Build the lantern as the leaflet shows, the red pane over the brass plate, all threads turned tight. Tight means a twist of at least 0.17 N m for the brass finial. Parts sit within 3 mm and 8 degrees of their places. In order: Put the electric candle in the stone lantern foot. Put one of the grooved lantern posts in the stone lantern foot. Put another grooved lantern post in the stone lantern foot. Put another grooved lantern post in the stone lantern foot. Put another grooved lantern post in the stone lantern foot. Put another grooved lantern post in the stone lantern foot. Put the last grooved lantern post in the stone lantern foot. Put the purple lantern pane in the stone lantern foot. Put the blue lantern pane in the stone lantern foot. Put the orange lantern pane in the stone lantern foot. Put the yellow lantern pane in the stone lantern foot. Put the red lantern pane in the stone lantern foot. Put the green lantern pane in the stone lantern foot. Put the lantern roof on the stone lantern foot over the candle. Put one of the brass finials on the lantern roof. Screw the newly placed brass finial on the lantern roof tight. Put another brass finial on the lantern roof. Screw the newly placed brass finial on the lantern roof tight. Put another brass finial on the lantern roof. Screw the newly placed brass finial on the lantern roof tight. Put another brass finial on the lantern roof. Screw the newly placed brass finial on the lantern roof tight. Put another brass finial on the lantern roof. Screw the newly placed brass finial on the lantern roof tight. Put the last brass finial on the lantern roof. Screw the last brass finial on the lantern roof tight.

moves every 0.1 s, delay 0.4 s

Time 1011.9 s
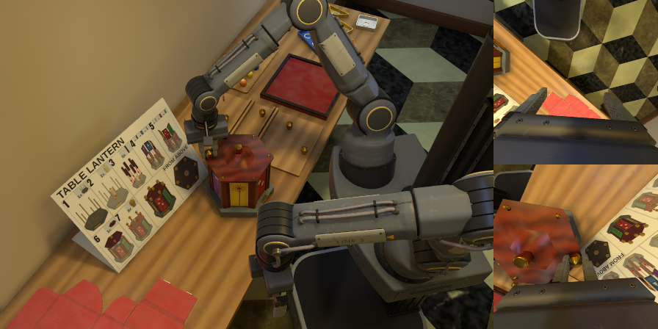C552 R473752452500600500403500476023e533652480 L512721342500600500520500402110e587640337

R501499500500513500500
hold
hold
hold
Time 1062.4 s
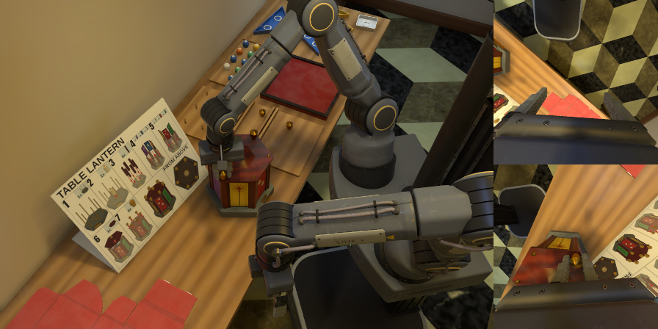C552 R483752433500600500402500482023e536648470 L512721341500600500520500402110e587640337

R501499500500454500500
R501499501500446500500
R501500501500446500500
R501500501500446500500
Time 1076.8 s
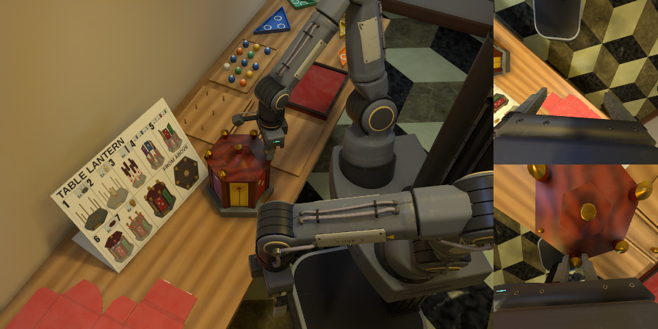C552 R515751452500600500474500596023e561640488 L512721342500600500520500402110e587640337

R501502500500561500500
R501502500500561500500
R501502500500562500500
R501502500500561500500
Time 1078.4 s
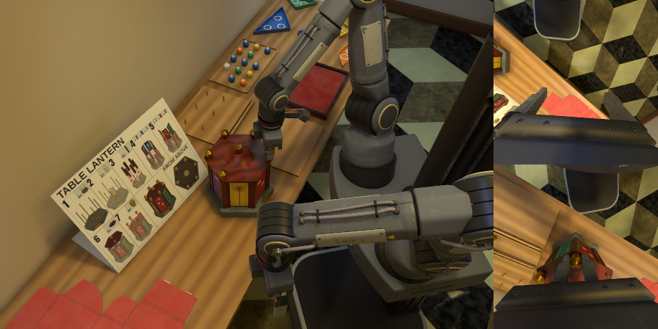C552 R515751452501600500501500400023e562638482 L512721342500600500520500402110e587640337

R500502500500562500500
R500502500500562500500
R500502501500556500500
R500502501500537500500
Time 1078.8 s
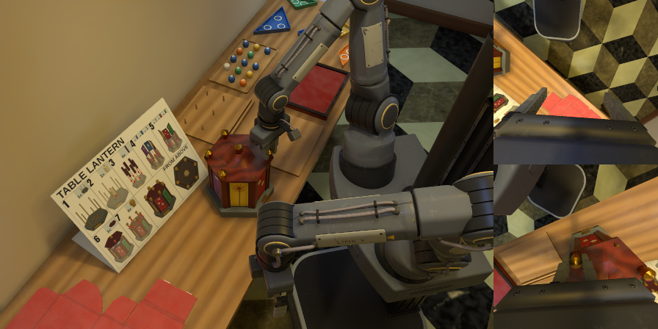C552 R515751452501600500423500436023e563637480 L512721341500600500520500402110e587640337

R500502501500515500500
hold
hold
R501502500500495500510
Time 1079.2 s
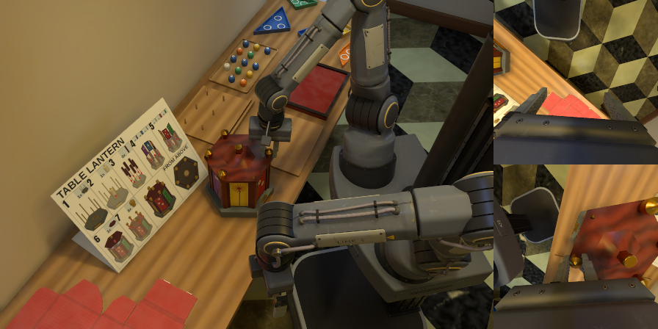C552 R515751451500600499402500517023e564637477 L512721341500600500520500402110e587640337

R501502500500486500507
R501502500500468500500
R501502500500451500500
R501502500500442500500
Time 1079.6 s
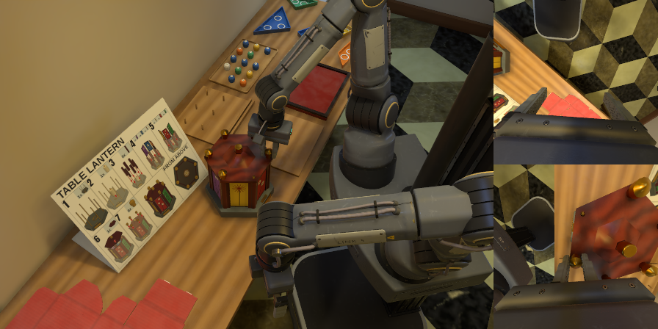C552 R515751451500600499404500529023e564637477 L512721341500600500520500402110e587640337

R502500501500440500500
R502498501500440500500
R502499500500440500500
R501499500500441500500
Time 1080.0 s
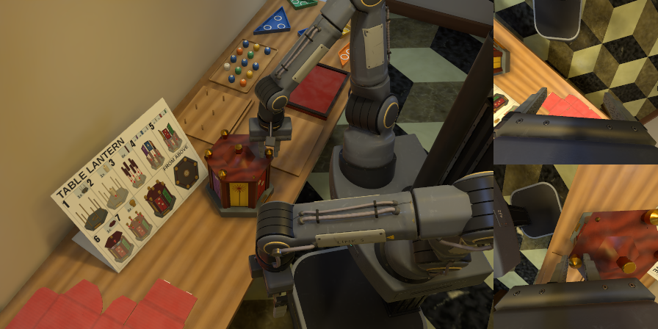C552 R515751451500600499401500485030e563637478 L512722342500600500520500402110e587640337

R501499500500441500500
R501499501500440500500
R501500501500441500500
R501500500500440500500
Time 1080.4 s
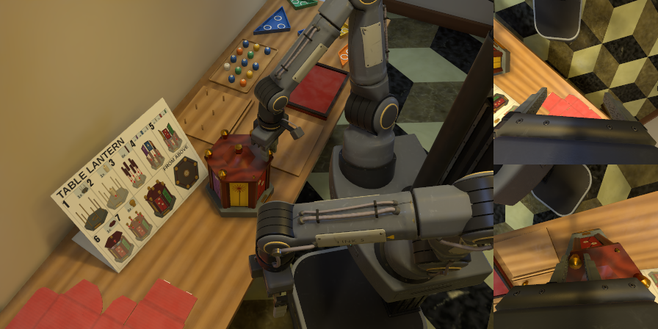C552 R515752451501600500450500413030e562638481 L512721342500600500520500402110e587640337

R501499500500440500500
R501499501500440500500
R501499501500440500500
R501499501500440500500
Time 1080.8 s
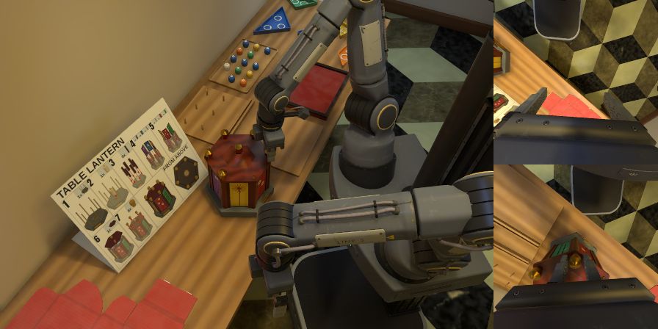C552 R515751452501600501525500403030e562638483 L512721342500600500520500402110e587640337

R501499501500439500500
R501500500500441500500
R500500500499439500500
R500499500499439500500
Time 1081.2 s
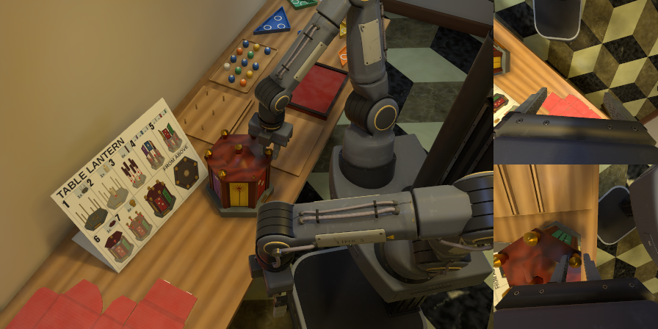C552 R515751452500600501595500468030e561639485 L512721342500600500520500402110e587640337

R500499500500441500500
R501499500500447500500
R501500500500456500470
R501500500500468500500
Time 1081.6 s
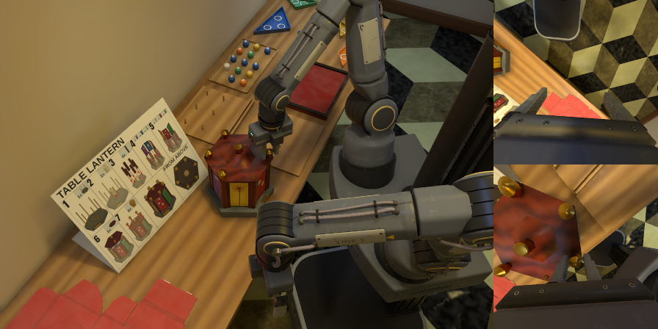C552 R515751452500600500584500554030e561640487 L512721342500600500520500402110e587640337

R502500500500485500500
R501499501500516500500
R501499500499544500500
R501499500500558501500
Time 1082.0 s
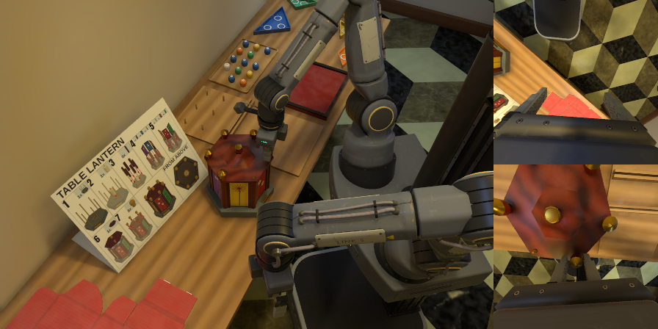C552 R515751452500600500529500596030e561640488 L512721342500600500520500402110e587640337

R501499500500559501500
R501499500500561500500
R501499500499560500500e501497493
R501499499500560500500
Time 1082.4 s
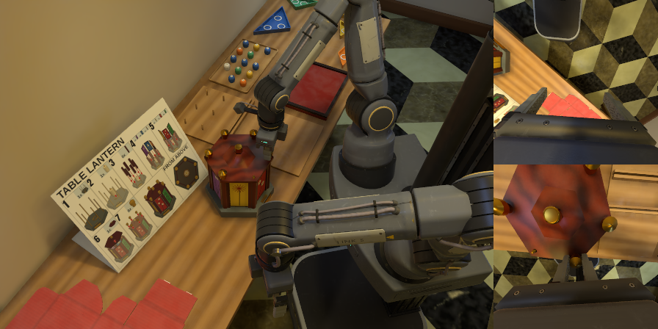C552 R515751452500600500529500596023e561640488 L512721342500600500520500402110e587640337

R501499499500559500500
R501499500500561500500
R501499500500560500500
R501499500500560500500
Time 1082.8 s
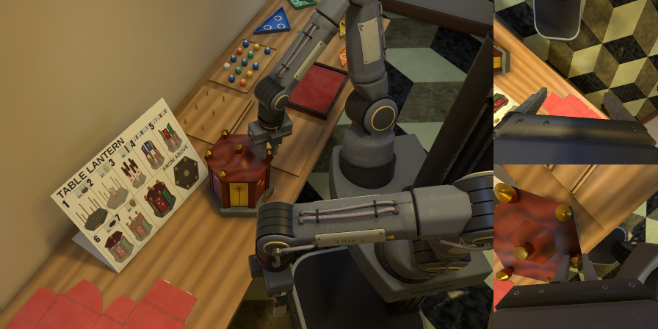C552 R515751452500600500596500527022e561639486 L512721342500600500520500402110e587640337

R501499500500560500500
R501499500500560500500
R501499500500561500500
R501499500500561500500
